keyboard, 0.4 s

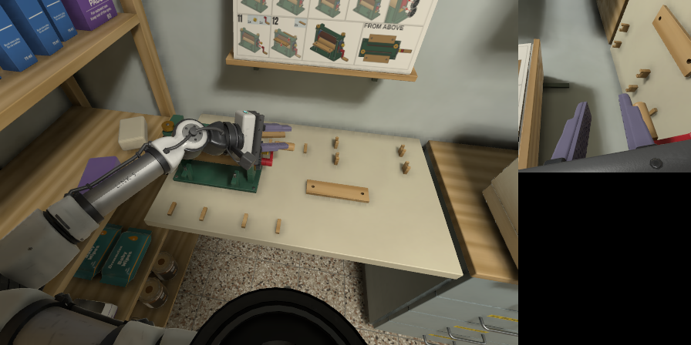R 59 406 454, 88 30 37, -12 89 -43, 32. Base. Head 10 50. Camera 605, 0 76 65, 100 0 0

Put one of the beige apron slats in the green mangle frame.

> d8 f8 w5 k11 e8 j10
